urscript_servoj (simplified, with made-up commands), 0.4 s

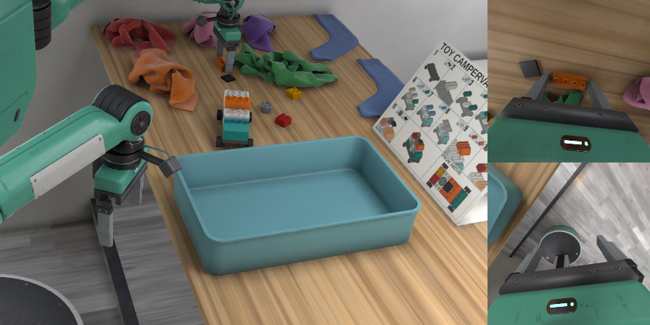R joints 105 48 -88 114 -76 98 -113, 505 -204 226, 0 0 -100, 0 -100 0, 110. L joints 87 94 -100 70 -85 78 12, 389 815 18, 0 -1 -100, -59 81 -1, 80. Torso joints 570. Base. Camera 891 -1080 1025, -17 80 -57, 96 27 10
right: servoj([1.8258, 0.8425, -1.5371, 1.9939, -1.3230, 1.7029, -1.9704])
right: rq_move(0)
left: servoj([1.5179, 1.6343, -1.7509, 1.2243, -1.4777, 1.3538, 0.2112])
left: rq_move(70)
set_torso([0.570])
set_base([0.000, 0.000, 0.0000])

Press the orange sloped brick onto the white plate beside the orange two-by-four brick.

left: servoj([1.5115, 1.6328, -1.7556, 1.2234, -1.4729, 1.3441, 0.2106])
set_base([0.000, 0.000, 0.0002])
